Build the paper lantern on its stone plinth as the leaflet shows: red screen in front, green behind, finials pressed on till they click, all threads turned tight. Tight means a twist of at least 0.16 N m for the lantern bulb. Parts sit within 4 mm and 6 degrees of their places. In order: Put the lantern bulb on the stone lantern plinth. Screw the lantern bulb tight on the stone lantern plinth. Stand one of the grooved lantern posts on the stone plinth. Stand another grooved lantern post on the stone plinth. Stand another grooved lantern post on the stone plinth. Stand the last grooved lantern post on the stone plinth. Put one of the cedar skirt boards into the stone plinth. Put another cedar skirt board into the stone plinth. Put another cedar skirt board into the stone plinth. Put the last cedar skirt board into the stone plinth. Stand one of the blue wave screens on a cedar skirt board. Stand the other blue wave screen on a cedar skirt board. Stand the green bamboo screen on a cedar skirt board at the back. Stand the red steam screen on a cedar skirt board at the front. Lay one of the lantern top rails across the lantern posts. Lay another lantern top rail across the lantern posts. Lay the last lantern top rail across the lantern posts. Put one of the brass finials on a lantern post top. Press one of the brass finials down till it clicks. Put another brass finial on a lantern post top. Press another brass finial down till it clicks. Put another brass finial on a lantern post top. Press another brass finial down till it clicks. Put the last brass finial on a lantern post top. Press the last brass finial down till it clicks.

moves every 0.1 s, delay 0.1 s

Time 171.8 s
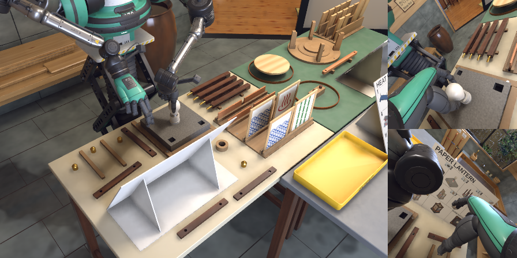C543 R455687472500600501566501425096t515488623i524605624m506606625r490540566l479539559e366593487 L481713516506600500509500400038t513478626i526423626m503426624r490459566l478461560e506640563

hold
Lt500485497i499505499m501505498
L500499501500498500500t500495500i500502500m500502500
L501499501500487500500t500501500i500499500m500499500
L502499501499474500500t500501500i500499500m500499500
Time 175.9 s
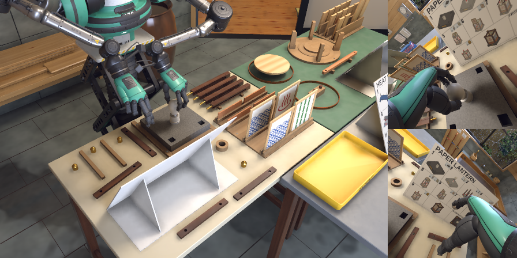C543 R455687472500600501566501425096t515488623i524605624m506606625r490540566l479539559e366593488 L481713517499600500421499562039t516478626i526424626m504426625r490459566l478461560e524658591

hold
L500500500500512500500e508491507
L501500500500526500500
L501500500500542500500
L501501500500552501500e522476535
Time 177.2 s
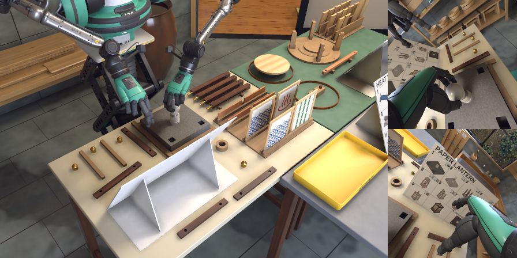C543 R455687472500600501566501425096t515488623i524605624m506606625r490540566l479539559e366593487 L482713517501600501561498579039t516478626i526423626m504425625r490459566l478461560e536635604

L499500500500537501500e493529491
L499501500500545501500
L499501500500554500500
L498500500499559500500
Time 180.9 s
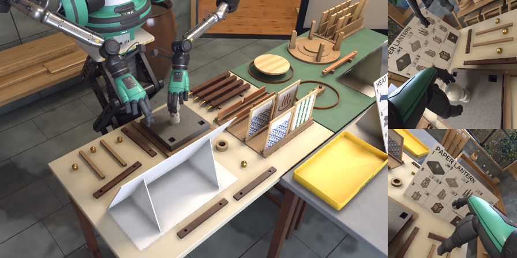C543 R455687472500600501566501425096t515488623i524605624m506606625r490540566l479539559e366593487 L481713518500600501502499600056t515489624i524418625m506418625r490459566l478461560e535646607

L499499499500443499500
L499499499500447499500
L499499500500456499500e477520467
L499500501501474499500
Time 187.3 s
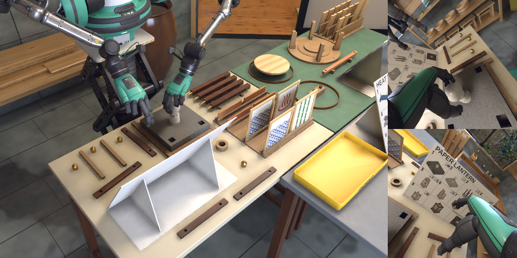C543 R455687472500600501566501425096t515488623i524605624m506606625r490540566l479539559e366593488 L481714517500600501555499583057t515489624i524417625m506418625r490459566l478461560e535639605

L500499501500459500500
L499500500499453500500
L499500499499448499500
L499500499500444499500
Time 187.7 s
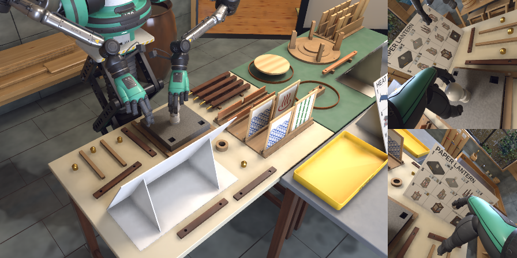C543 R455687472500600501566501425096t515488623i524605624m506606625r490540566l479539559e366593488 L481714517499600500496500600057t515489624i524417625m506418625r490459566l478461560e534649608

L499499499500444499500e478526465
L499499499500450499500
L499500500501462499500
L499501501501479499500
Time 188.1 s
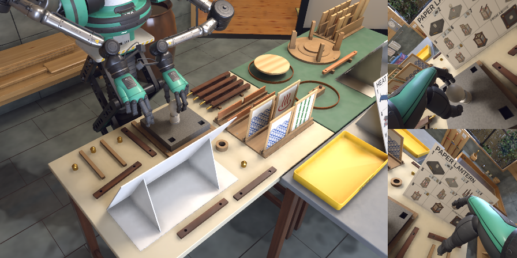C543 R455687472500600501566501425096t515488623i524605624m506606625r490540566l479539559e366593488 L481714517499600499429500571057t515489624i524417625m506418625r490459566l478461560e526660597

L500500501501493499500
hold
hold
Lt501489500i497506500m498506501
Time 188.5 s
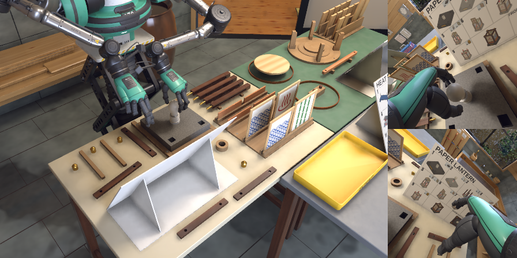C543 R455687472500600501566501425096t515488623i524605624m506606625r490540566l479539559e366593488 L481714517500600499421500562057t515489624i524417625m506418625r490459566l478461560e523663593

Lt501487501i499504501m497504502
Lt502481499i500510499m498509498
Lt502481498i501510499m499509498
Lt501481497m500509497
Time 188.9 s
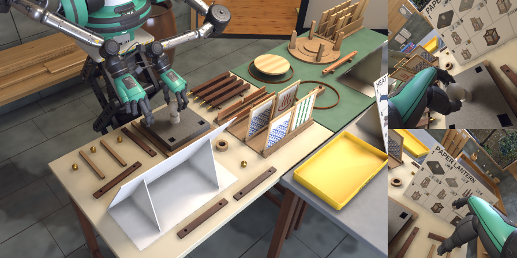C543 R455687472500600501566501425096t515488623i524605624m506606625r490540566l479539559e366593488 L481714517500600500422500562040t516478625i523422625m503425625r490459566l478461560e523663593

Lt500481497i501510498m500509497
Lt499481497m501509497
Lt498481497
Lt498481497i500509499
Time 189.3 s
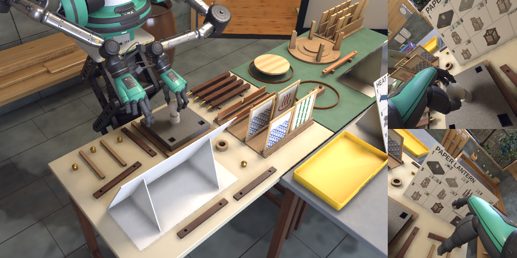C543 R455687472500600501566501425096t515488623i524605624m506606625r490540566l479539559e366593488 L481714517500600500422500562039t515478626i525423625m503426624r490459566l478461560e523663593

Li499509499
hold
hold
L501500500500512500500
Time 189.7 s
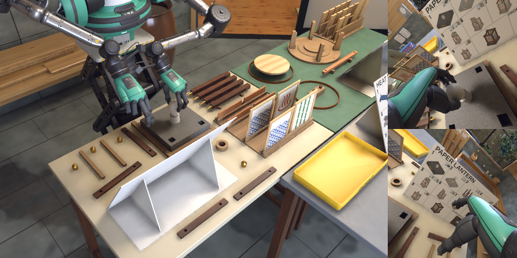C543 R455687472500600501566501425096t515488623i524605624m506606625r490540566l479539559e366593488 L481714517500600500422500562039t513478626i525423625m504425625r490459566l478461560e523663593

L501500500500526500500e517485518
L501501501500542500500
L501501501499553500500
L501501501499556501500e521472533
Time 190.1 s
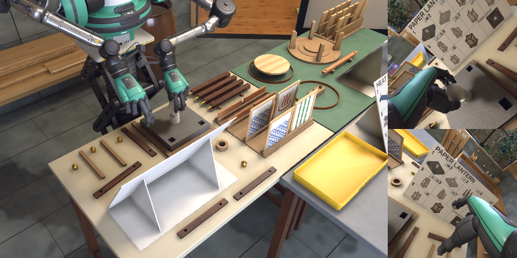C543 R455687472500600501566501425096t515488623i524605624m506606625r490540566l479539559e366593488 L481714517500600501456499590039t513478626i525424625m504425624r490459566l478461560e528658599

L501501501499555501500
L501501500499549501500e511467508
L500501500499543501500
L501501500499539501500
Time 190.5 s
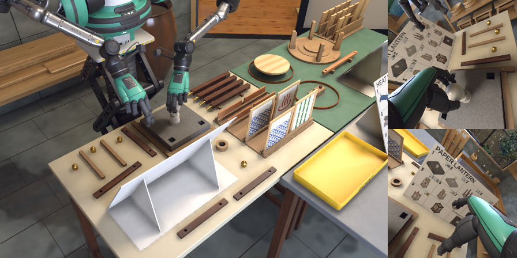C543 R455687472500600501566501425096t515488623i524605624m506606625r490540566l479539559e366593488 L481714517501600501535499594039t512477626i525423625m504425625r490459566l478461560e535642607

L501501500499537501500
L501500500500536501500
L500500500500537501500
L500501500499542501500e492512481
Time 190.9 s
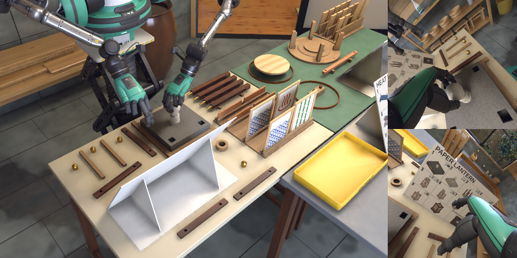C543 R455687472500600501566501425096t515488623i524605624m506606625r490540566l479539559e366593488 L482714517501600501573499568039t512477626i525423625m504424625r490459566l478461560e535639604

L500501499499550501500
L499501499499557501500
L499500499500559501500e475508454
L499500499500560500500
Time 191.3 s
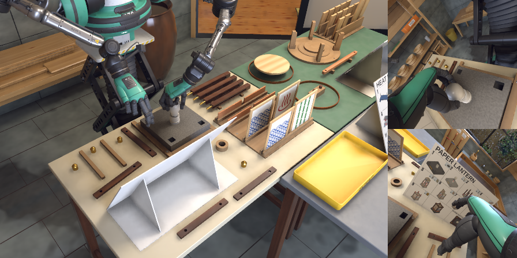C543 R455687472500600500566501425096t515488623i524605624m506606625r490540566l479539559e366593488 L482714516500600500600500501039t512477626i525423625m504424625r490459566l478461560e530645592

L499501499499560500500e467498453
L499501500500559500500
L499500500500559500500
L499501500500556500500e469493470
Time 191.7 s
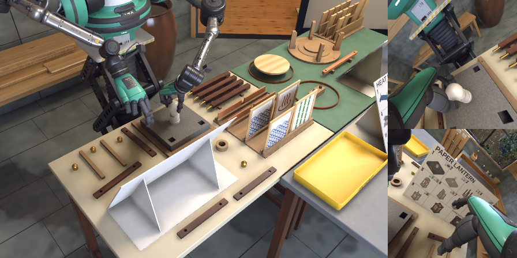C543 R455687472500600501566501425096t515488623i524605624m506606625r490540566l479539559e366593488 L481714516500600499566499425039t512477626i525423625m504425625r490459566l478461560e517645573

L499501500500550499500
L500500500500537499500
L500500500500518499500
hold
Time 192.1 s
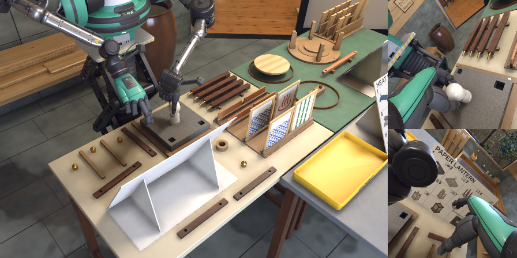C543 R455687472500600501566501425096t515488623i524605624m506606625r490540566l479539559e366593488 L481714515500600499508499400039t512477626i525423625m504425625r490459566l478461560e507642564

hold
Lt501490499i499505500m500505499
L501500501500498500500t500499500i500501500m500501500
L501500501500488500500t500501500i500499500m500499500
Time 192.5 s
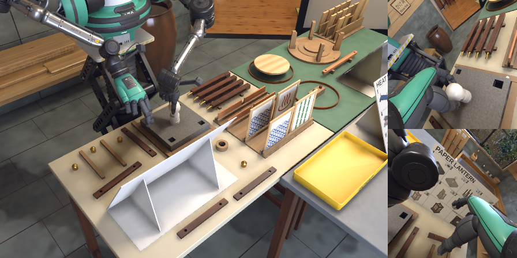C543 R455687472500600501566501425096t515488623i524605624m506606625r490540566l479539559e366593488 L481714515501600499509499400039t512478626i525423626m504424625r490459566l478461560e507642564

L501500500500475500500t500501500i500498500m500498500e509503507
L501501500500459501500t501501500i500497500m500498500
L502500501500447501500t501502500i500497500m500498500e527507525
L502500502501442501500t502508499i500493500m501492500
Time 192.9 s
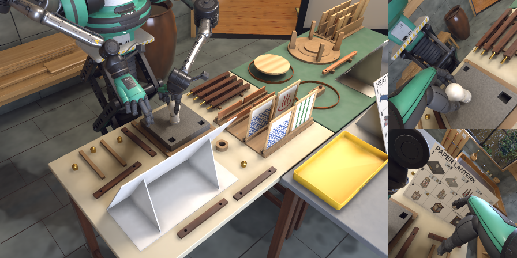C543 R455687472500600501566501425096t515488623i524605624m506606625r490540566l479539559e366593488 L481715516501600499551498414044t511480626i525420626m504422625r490459566l478461560e511644567

L501499502501441501500t503512498i499491500m502490500e534504539
L501500502500441501500t503508498i499494500m502493500
L501499502500441500500i499499500m502498500e532498549
L500500502500440500500t501500500i499503500m501502501
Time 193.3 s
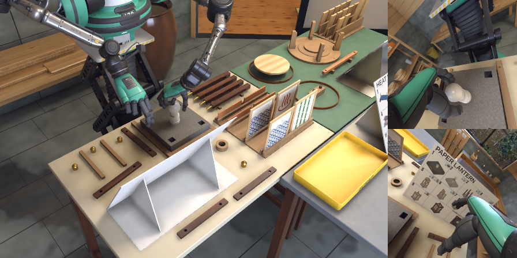C543 R455687472500600501566501425096t515488623i524605624m506606625r490540566l479539559e366593488 L482715516501600500598499481063t514490625i524412626m505413625r490459566l478461560e524646583

L499499502499442501500i499504500m500503500e523489544
L499499501499450501500t500499500i500504500m500504500e517481532
L499499501499459500500
L499499501499464500500i500502500
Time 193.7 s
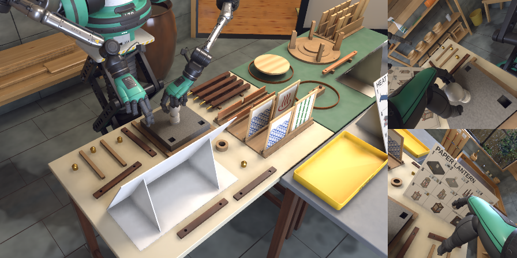C543 R455687472500600501566501425096t515488623i524605624m506606625r490540566l479539559e366593488 L482715517501600501583499556058t515489625i524416626m506416625r490459566l478461560e534641600

L498499501500466501500e504488510
L498500501500467501500e502508513
L499500501500466500500e500522514
L500500501500464499500
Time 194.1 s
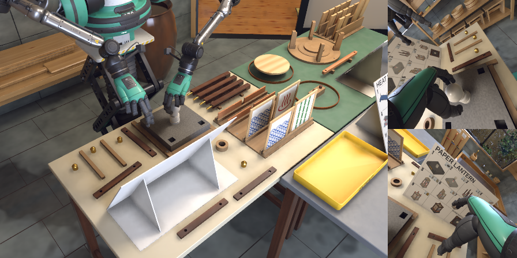C543 R455687472500600501566501425096t515488623i524605624m506606625r490540566l479539559e366593488 L481715517500600500547500588056t515489624i524418626m506417625r490459566l478461560e536637605

L500499500500458499500
L500500499500451500500
L500500499500446500500e487529481
L499499499500443499500
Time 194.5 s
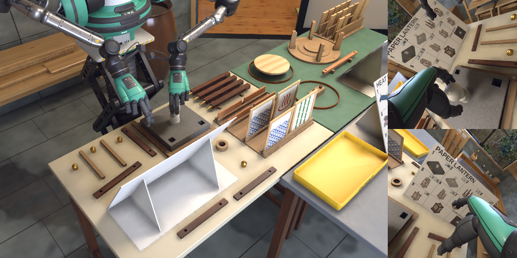C543 R455687472500600501566501425096t515488623i524605624m506606625r490540566l479539559e366593488 L481715517499600500485499599056t515489624i524418626m506417625r490459566l478461560e534649607

L499499499500446498500
L499499500501454499500e476521466
L499500501501471499500
L499500501501488499500
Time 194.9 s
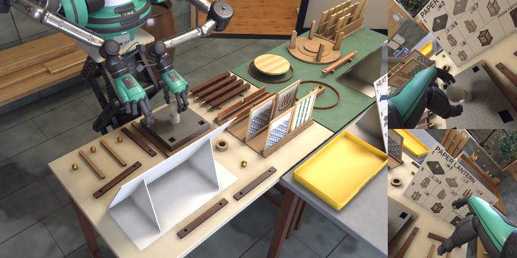C543 R455687472500600501566501425096t515488623i524605624m506606625r490540566l479539559e366593488 L481714517499600499424500565056t515489624i524418626m506417625r490459566l478461560e526660594

hold
hold
Lt501497500i497503500m498504500
Lt502485501i498505501m497505502
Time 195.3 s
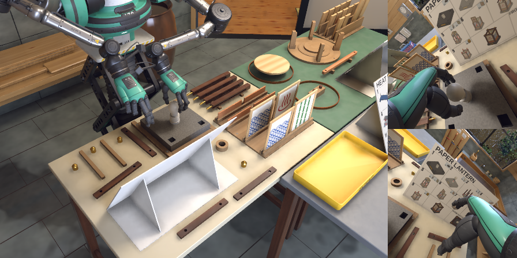C543 R455687472500600501566501425096t515488623i524605624m506606625r490540566l479539559e366593488 L481714517500600500421500561056t515489624i523418626m506417625r490459566l478461560e524661592

Lt501484500i500510499m498509498
Lt502481498i502510499m499509498
Lt502481497i502510499m500509498
Lt501481497i502510499m500509497
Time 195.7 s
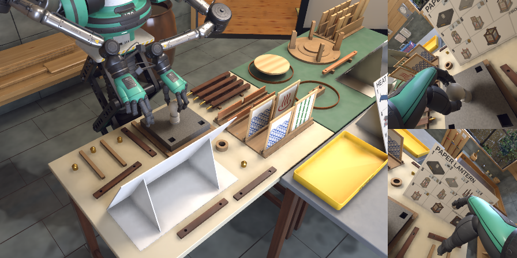C543 R455687472500600501566501425096t515488623i524605624m506606625r490540566l479539559e366593488 L481714517500600500421500562040t516478625i523423626m503425625r490459566l478461560e524661591

Lm500509497
hold
L500500499
Lm501508498
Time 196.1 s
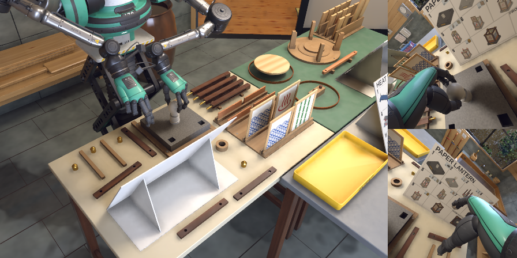C543 R455687472500600501566501425096t515488623i524605624m506606625r490540566l479539559e366593488 L481714517500600500421500562038t516478626i526423626m503427624r490459566l478461560e524661592

hold
hold
L501500500500512500500
L501500500500526500500
L502501500500542500500e522479529
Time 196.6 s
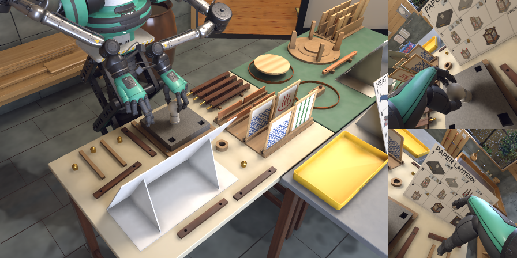C543 R455687472500600501566501425096t515488623i524605624m506606625r490540566l479539559e366593488 L481714517499600500425499566038t515478626i526423626m503426624r490459566l478461560e525660593

L502501500500553500500
L501501500499556501500e520471532
L501501499499555501500
L500501499500548501500e509469507
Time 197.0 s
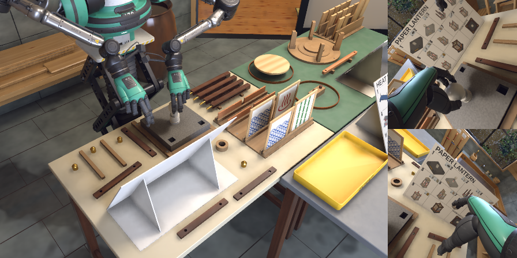C543 R455687472500600501566501425096t515488623i524605624m506606625r490540566l479539559e366593488 L482715517500600501495499600038t516478626i526423626m503426625r490459566l478461560e534647607

L500501500500540501500
L500501500500536501500
L500501500499535501500
L500501500499535500500
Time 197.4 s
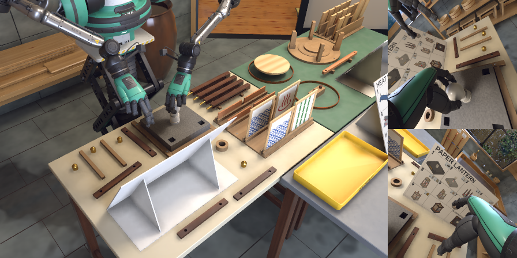C543 R455687472500600501566501425096t515488623i524605624m506606625r490540566l479539559e366593487 L482715517501600501545499589038t516478626i526423626m503426625r490459566l478461560e536639605

L499501499500535500500
L499500499500537500500e493525490
L499501500500545501500
L499501500500554501500
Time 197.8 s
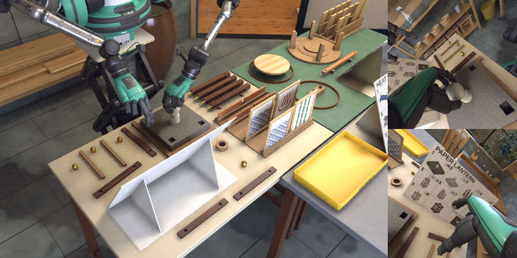C543 R455687472500600500566501425096t515488623i524605624m506606625r490540566l479539559e366593488 L482715516502600500583499556038t516478626i526423626m503426625r490459566l478461560e534642601

L498501500500559500500
L498501500500560500500e472503452
L498501500500560500500
L499501501500557500500
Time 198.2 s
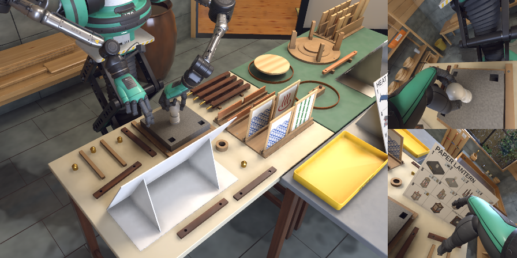C543 R455687472500600501566501425096t515488623i524605624m506606625r490540566l479539559e366593488 L481715515501600499598499478038t517478626i526423626m503427625r490459566l478461560e525648585

L499500502500540500500
L500500502501522499500e487495485
L501499501500494500500t492482496m502505498
Lt491482496
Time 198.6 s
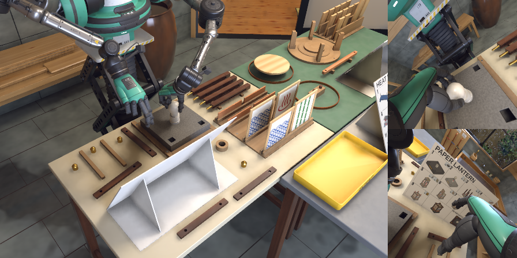C543 R455687471500600501566501425096t515488623i524605624m506606625r490540566l479539559e366593488 L481715515500600499570500428037t524478626i526423626m502428624r490459566l478461560e515647572

hold
L499500500m501508498
Lt496483497
hold
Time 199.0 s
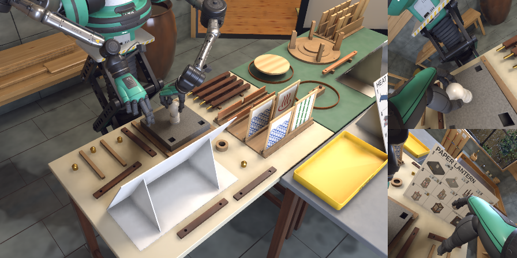C543 R455687472500600501566501425096t515488623i524605624m506606625r490540566l479539559e366593488 L481715515499600499577500437038t520478626i527423626m503426625r490459566l478461560e517647575

R498498497
R494494491499501500500
R489489484498502499500
R484485478497503499500e475508504
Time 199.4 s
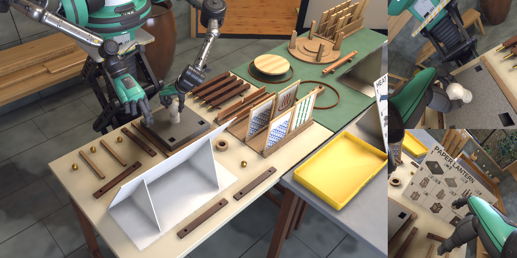C543 R454686470500600500566500425096t515488623i524605624m506606625r490540566l479539559e364593488 L481715515500600499577499436038t521478626i527423626m503427625r490459566l478461560e517647575

R479482474497504499500e468511506
R474480472497504499500e464516508
R473480473498503498500e460521510
R473482476499501497500e461530510
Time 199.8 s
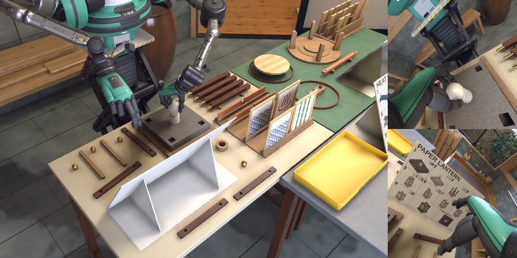C543 R446679460501600496562496422096t515488623i524605624m506606625r490540566l479539559e352598491 L481715515500600499577499436038t521478626i527423626m503427625r490459566l478461560e517647575

R475486481500499497500e464536510
R480490487501497497500e468543509
R486492493502494498500e477548506
R490494497502491500500e485552504
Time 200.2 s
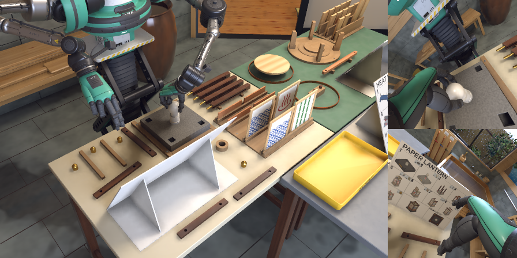C543 R436673451507600496563493422096t515488623i524605624m506606625r490540566l479539559e336613495 L481715515500600499577499436038t521478626i527423626m503427625r490459566l478461560e517647575

R493495502501488502500e494553502
R496496506501485504500e503553499
R499495510502481505500e510549497
R504495514502479505500e517546495
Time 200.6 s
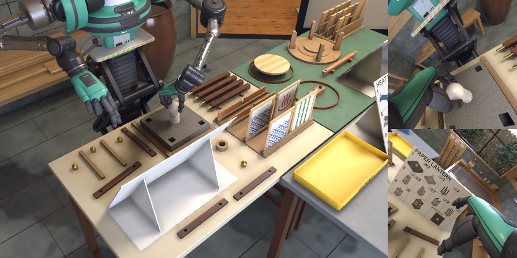C543 R433670452505600499575495434096t515488623i524605624m506606625r490540566l479539559e333635496 L481715515500600499577499436038t521478626i527423626m503427625r490459566l478461560e517647575

R507494516501478503500e522541495
R510493517500477502500e524535494
R510492517499478501500e525528494
R510493515499481501500e522523495
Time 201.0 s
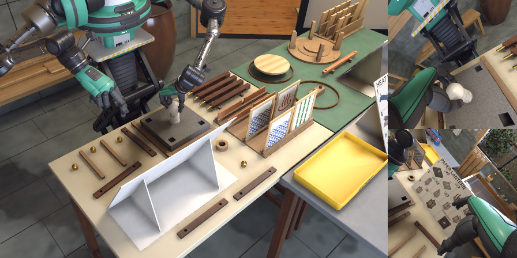C543 R436668458501600502592500461096t515488623i524605624m506606625r490540566l479539559e341653493 L481715515500600499577499436038t521478626i527423626m503427625r490459566l478461560e517647575

R508494512499485500500e519516496
R506495509500489500500e514511497
R503497505500494500500e509506498
R501499502500497500500
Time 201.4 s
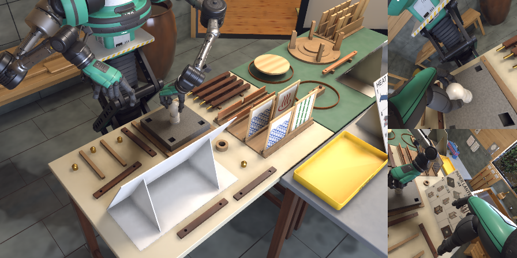C543 R440665464500600500599500483096t515488623i524605624m506606625r490540566l479539559e349660492 L481715515500600499577499436038t521478626i527423626m503427625r490459566l478461560e517647575

hold
hold
L499500500500501500500t497487498i499507499m501506499
Lt499496500i500502500m500502500
Lt500501500i500499500m500499500
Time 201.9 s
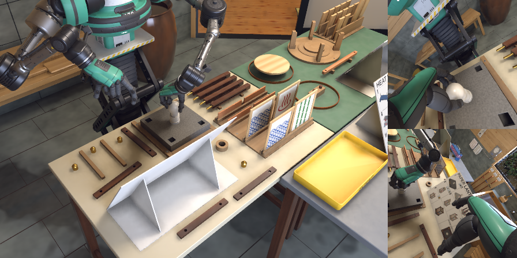C543 R440665464500600500599500486096t515488623i524605624m506606625r490540566l479539559e350661491 L481715515500600498577499436038t521478626i527423626m503427625r490459566l478461560e517647575

L499498500i500498500m500498500
L500491500t499501500i500498500m500498500
R500499500 L500483500t499502500i500497500m500497500
L500479500t498505499i499495500m500494500
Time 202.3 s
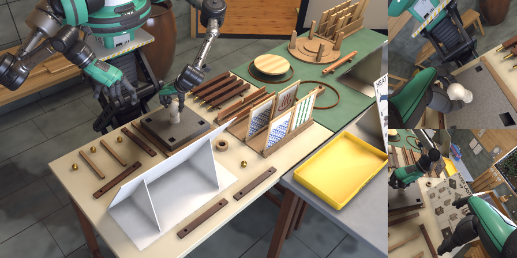C543 R440665464500600500599500486096t515488623i524605624m506606625r490540566l479539559e350661491 L481714515500600499577499436043t521481626i527422626m503425625r490459566l478461560e518647575

L500480500t497511498i498492499m501489500
L500487500t496510498i498493499m502489500
Lt496506499i498497499m503494500
Li499501500m502499500
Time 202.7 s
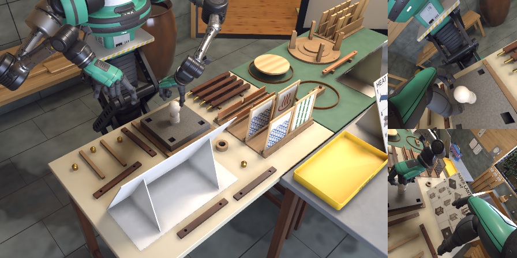C543 R440665464500600500599500486096t515488623i524605624m506606625r490540566l479539559e350661491 L481706515500600498577499436060t518490625i525414625m504415625r490459566l478461560e519644575

Lt498500500m501503500
L500499501t499497500i499503500
L501495505500497500500t499491500i499508500m501507500
L503490510500493500500t500489500i500512500m501512500
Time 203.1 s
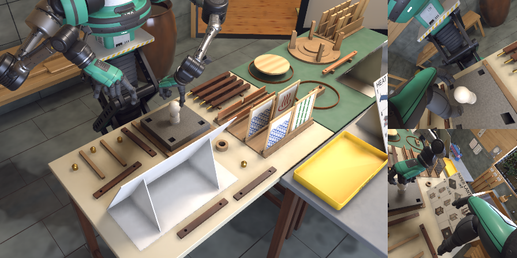C543 R440665464500600500599500486096t515488623i524605624m506606625r490540566l479539559e350661491 L481706515500600499577499436060t515490625i524416625m506416625r490459566l478461560e519644575

L507487515500485500500t500489500i500512500m500512500
L511487518500478500500t500490500i500510500m500511500
L514490519500472500500t500496499i500502500m500501500l501500499e525495540
L516494518501469501500t500501500i500501500m500501500e523495544
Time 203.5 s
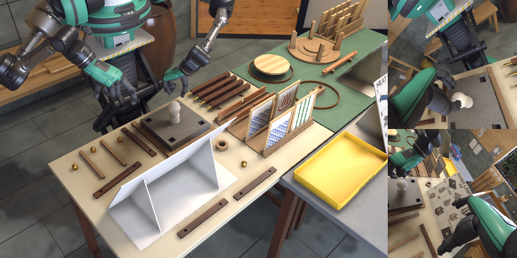C543 R440665464500600500599500486096t515488623i524605624m506606625r490540566l479539559e350661491 L484701522501600498590499457033t515477625i524430625m506429625r490459566l478461560e526643585

L517497515501467501500t500501500i500501500e519497544
L519500513500467501500t500491498i500506499m500506499r500500499l500500499e516498545
L521502512500467500500t500498500i500502500m500502500r500500501l500500501
L522504512501467500500t500495500i500502500m500502500r500501500l500500501
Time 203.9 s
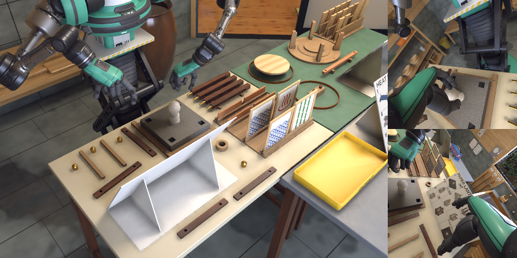C543 R440665464500600500599500486096t515488623i524605624m506606625r490540566l479539559e350661491 L492700528500600499600500504027t515474624i524433625m506431625r490459565l479461559e535641603

L523506511500467500500t501490498i499505499m500504499r500500498l500499498
L523507510500467501500t500501500i500499500m500500501r500500501l500500499
L524508511500468501500r500500501e501495537
L525508511500468500500m500498501l500500501e499494535
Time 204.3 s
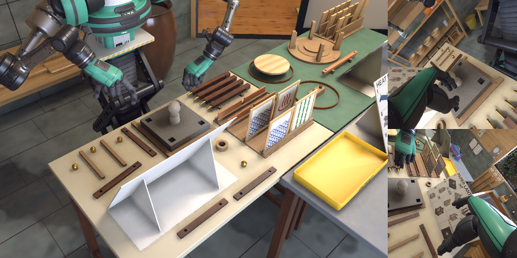C543 R440665464500600500599500486096t515488623i524605624m506606625r490540566l479539559e350661491 L501703532500600499587501550021t516470623i523434625m506433625r490460565l478461558e537640621

L525509512500468500500e498493534
L525510513501469500500
L526511514501469500500
L526511514500469500500
